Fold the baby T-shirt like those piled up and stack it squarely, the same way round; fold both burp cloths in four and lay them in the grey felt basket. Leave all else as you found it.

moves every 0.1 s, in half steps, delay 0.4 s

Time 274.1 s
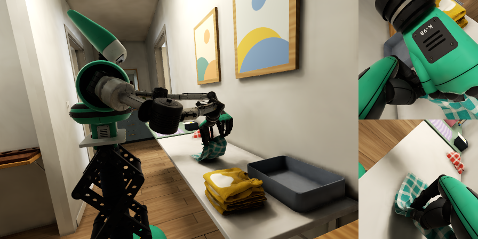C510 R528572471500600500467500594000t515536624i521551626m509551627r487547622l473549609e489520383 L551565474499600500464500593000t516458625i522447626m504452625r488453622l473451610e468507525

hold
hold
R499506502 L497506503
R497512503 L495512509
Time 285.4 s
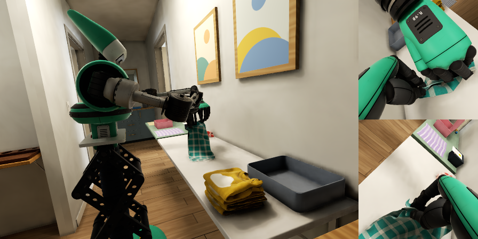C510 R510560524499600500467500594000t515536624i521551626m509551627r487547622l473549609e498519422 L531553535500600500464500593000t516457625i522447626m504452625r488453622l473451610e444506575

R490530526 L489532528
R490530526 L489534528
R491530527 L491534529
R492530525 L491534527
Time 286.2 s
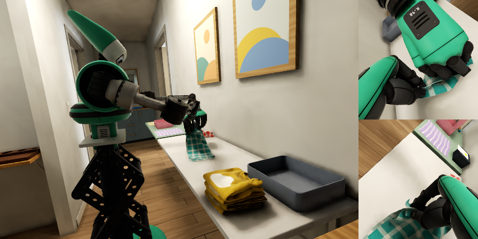C510 R506573536499600500467500594000t515536624i521551626m509551627r487547622l473549609e494523434 L527567548500600500464500593000t516457625i522447626m504452625r488453622l473451610e439511578

R493530521e490500526 L493536523
R493532521e491494527 L491536522
R494530519e493492527 L491536522
R494530519e491492527 L493538523
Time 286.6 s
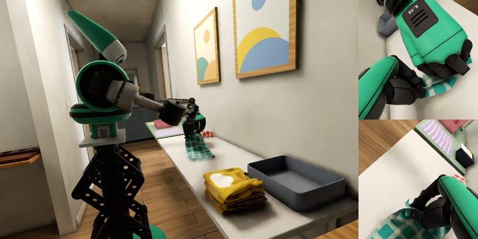C510 R504580541500600500467500594000t515536624i521551626m509551627r487547622l473549609e491525440 L525575554500600500464500593000t516457625i522447626m504452625r488453622l473451610e438514578

R494530519e489494528 L493538521
R495532517e485500529 L493538521
R495530515 L493538521
R495530515 L492538518
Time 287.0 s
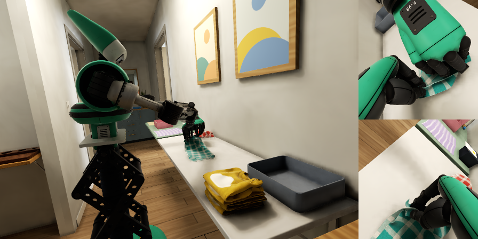C510 R502587546500600499467500594000t515536624i521551626m509551627r487547622l473549609e488525446 L523583559500600500464500593000t516457625i522447626m504452625r488453622l473451610e438517577

R496524513 L493530515
R495516509 L497522510
R497508503 L498510506
hold
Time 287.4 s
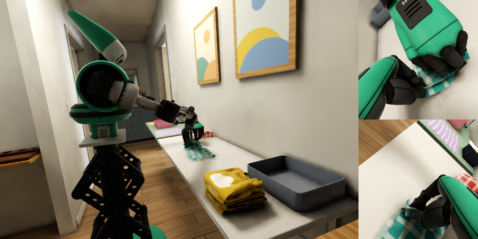C510 R501594550500600500467500594000t515536624i521551626m509551627r487547622l473549609e485524452 L522592563500600500464500593000t516457625i522447626m504452625r488453622l473451610e439520574

L500500500
hold
hold
R500502500 L500502500
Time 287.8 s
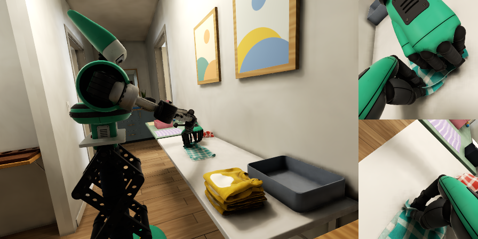C510 R500598552500600500467500594000t515536624i521551626m509551627r487547622l473549609e481525456 L521597566500600500464500593000t516457625i522447626m504452625r488453622l473451610e440522572

R500504500 L500504500
R498506499 L500506500
L500506500
R500504500
L500502500
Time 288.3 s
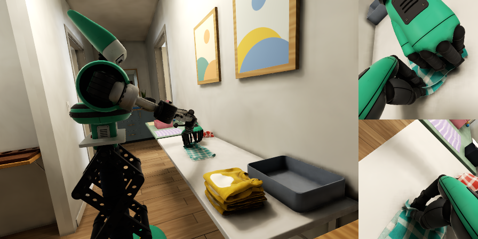C510 R500598552500600500467500594000t515536624i521551626m509551627r487547622l473549609e481526456 L521598566500600500464500593000t516457625i522447626m504452625r488453622l473451610e440522572

hold
R500500500
Rt505539480l500501500 Lt504462478
R500498500t503525489i499492496m496496496r499510502l497509502 Lt503474486i498516493m500503497r499494501l499495500
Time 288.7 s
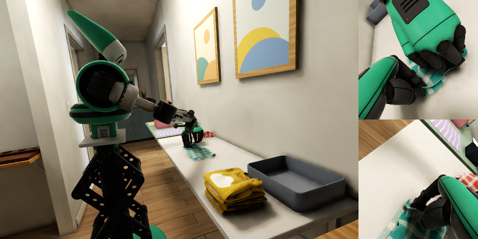C510 R500599552500600500467500594000t515536624i521551626m509551627r487547622l473549609e481526456 L521598566500600500464500593000t516457625i522447626m504452625r488453622l473451610e440522572

Rt501495500i500514501m496515500r498524502l497522503 L500498500t500498496i499498498m499489500r499487501l497484501
Rt500474500i500533500m499529499r499535500l499532501 Lt499517500i499486499m500483501r499479500l499477501
Rt501468500i500531499m498531499r501526499l502525499 Lt499520501i499484499m500485500r500484499l500484500
Rt500475500i500522498m499519499r502512498l502515498 Lt499520501i499485499m500485500r501489499l502493499
Rt500490500i500507499m499508499r501507499l502509498 L500498500t500508500i499494500m500493500l501498499
Rt500498500 Lt500501500i500499500
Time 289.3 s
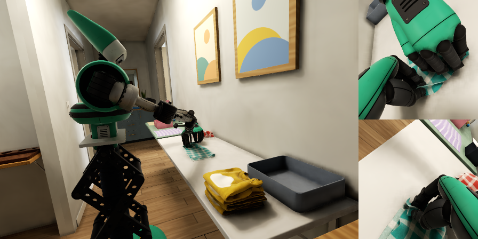C510 R500599552500600500467500594007t515537624i521558626m505560626r486563624l469564612e481526456 L521598566500600500464500593000t516457623i522444626m504447625r487444622l471441610e440522572

R500498500m500501500l501503499
Rt500501500 L499500502i500501500m500501500
hold
hold
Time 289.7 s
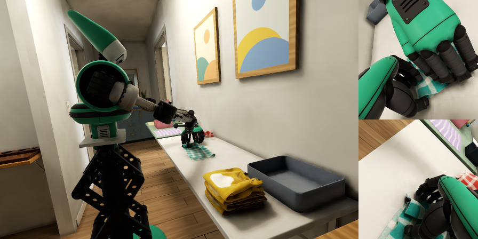C510 R500599552500600500467500594063t515507624i521586625m504585625r487584622l472587610e481526456 L521598566500600500464500593033t515477624i521429625m504430625r488430621l472429610e440522572

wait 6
L499498502
hold
hold
hold
hold
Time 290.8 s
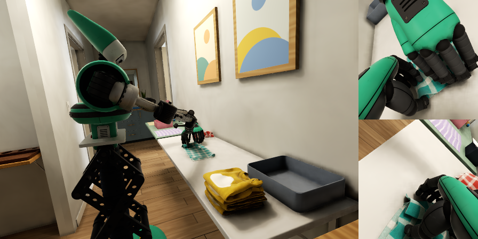C510 R500599552500600500467500594062t515508625i521585625m504586625r487586622l472588609e481526456 L521598566500600500464500593030t515476624i521430625m504431625r488430621l472429610e440522572

hold
R499482497t500505500i500495500m500494500r500495500l500494500 L498486499
R499464497t500511500i500489500m500489500r500489500l500489500 L498470499
R500454494t500511500i500488500m500488500r500488500l500489500 L497460501e489478522
R501454490t500501500i500499500m500499500r500494500l500495500 L497458503
R502466486t500510498i500495499m500497499r500495500l500496500 L497466503
